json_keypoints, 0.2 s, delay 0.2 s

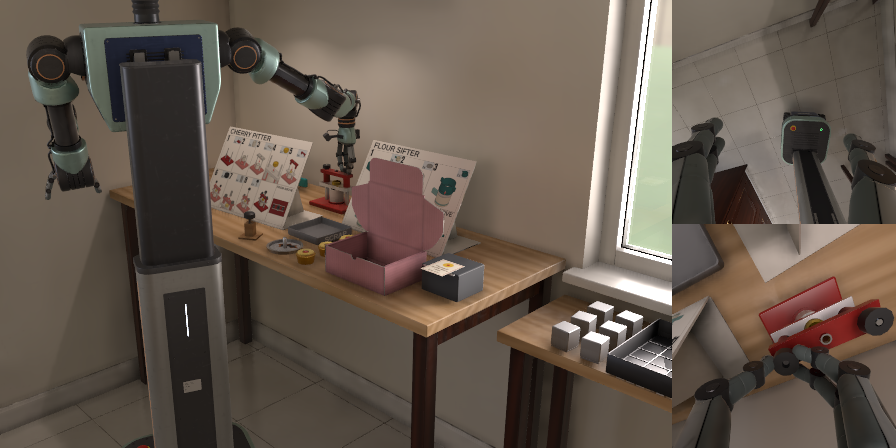R 406 -682 151, 0 0 -100, 100 -1 0, 17, tips 0 -17 145, 12 17 146, -12 16 146. L 472 211 159, 0 0 -100, 0 -100 0, 126, tips 0 75 145, 12 -74 147, -12 -74 147. Base. Camera -1878 270 796, 88 -35 -32, -37 -93 -1
{"right": {"points": [406.0, -681.9, 270.7, 387.7, -682.3, 150.7, 424.7, -682.5, 150.8], "thumb": [0.0, -17.5, 144.8], "index": [11.5, 17.1, 145.8], "middle": [-11.5, 16.2, 145.9]}, "left": {"points": [472.2, 211.1, 278.8, 472.0, 138.1, 158.7, 472.0, 284.2, 158.9], "thumb": [0.0, 75.1, 145.4], "index": [11.5, -74.1, 146.5], "middle": [-11.5, -74.1, 146.5]}, "base": [0.0, 0.0, 0.000]}

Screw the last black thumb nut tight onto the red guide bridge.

{"right": {"points": [407.3, -679.3, 269.1, 400.9, -670.3, 149.1, 414.0, -688.6, 149.1], "thumb": [0.0, -6.3, 140.6], "index": [11.5, 6.7, 142.2], "middle": [-11.5, 9.5, 143.9]}, "left": {"points": [472.4, 210.9, 278.6, 472.2, 138.0, 158.5, 472.1, 284.1, 158.7]}, "base": [-0.2, -0.1, 0.000]}
